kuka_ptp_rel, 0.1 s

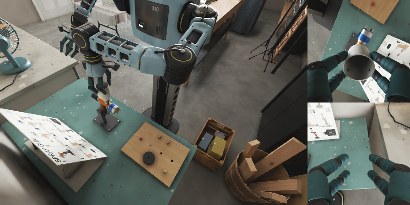R joints 61 120 -96 133 44 -16 134, 380 -440 1070, 71 3 -71, 3 -100 -1, 36, tips 19 -26 131, 19 26 131, -19 26 131, -19 -26 131. L joints 82 19 -81 94 -97 97 107, 451 15 1120, 0 0 -100, 84 55 0, 38, tips 19 27 130, 19 -27 131, -19 -27 131, -19 28 131. Torso joints 852. Base. Camera 677 471 1559, -53 -40 -75, -64 77 4

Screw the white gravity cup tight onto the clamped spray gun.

R: GRIP(36.4)
L: PTP_REL {A1 0.26, A2 0.09, A3 -0.30, A4 0.03, A5 0.26, A6 -0.25, A7 -10.15}
L: GRIP(23.5)
